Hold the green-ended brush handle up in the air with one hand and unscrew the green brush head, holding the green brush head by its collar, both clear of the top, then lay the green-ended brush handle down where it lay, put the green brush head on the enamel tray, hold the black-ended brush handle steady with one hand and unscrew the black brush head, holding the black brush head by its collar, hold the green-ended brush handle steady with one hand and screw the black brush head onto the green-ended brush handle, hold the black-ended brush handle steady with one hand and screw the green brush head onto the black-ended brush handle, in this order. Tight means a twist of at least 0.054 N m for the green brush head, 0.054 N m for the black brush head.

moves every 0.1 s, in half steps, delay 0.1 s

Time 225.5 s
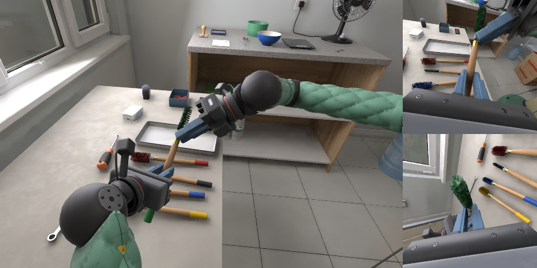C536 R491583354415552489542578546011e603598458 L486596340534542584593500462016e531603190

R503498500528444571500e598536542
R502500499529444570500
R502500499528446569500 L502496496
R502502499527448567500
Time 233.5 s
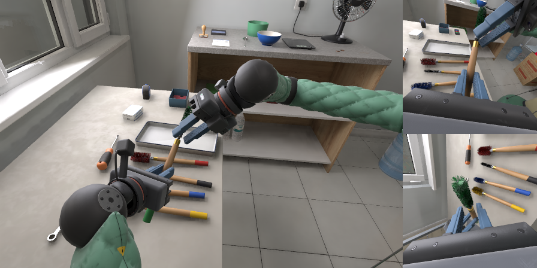C536 R492583354428570498566569529030e594592453 L486596340535541584592500462016e531604190

L503496500
R502498499
R500500500
R497500500500500500470 L502496499
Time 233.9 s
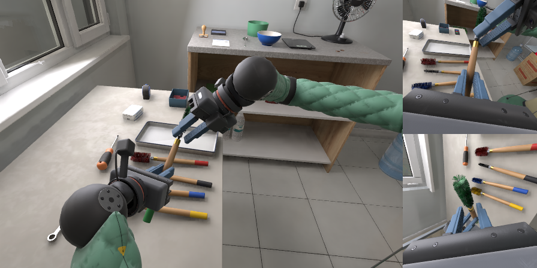C536 R492582354429571499568568528030e592592452 L486596340535541584592500462016e531604190

R498500501
hold
hold
hold
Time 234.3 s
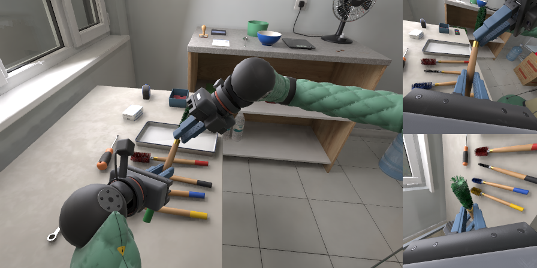C536 R491583354430571499568568528012e592592452 L486596340535541584593500462016e531604190

hold
hold
R502496499505490514500
R502496499513476530500e541520529
R503498500518460549500
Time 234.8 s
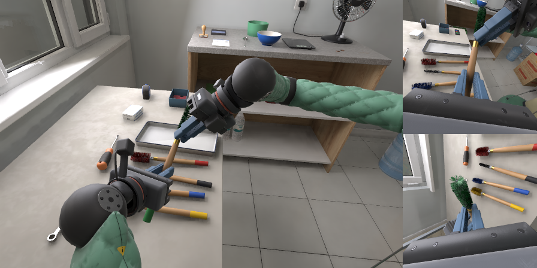C536 R491583354427569498565569531011e594593453 L485596340535541584593500462016e531604190

R502498503525448564500e596540556
R504500502528442571500
R504498502529444573500e603540548
R503498500529444573500
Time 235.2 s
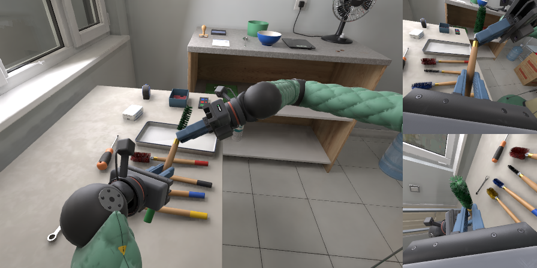C536 R491583354409536479519580557011e611599464 L486596340534542584593500462016e531604190

R503500500528444571500e573542521
R503500500527448567500
R503500498525450568500
R502498499527450567500 L502496496
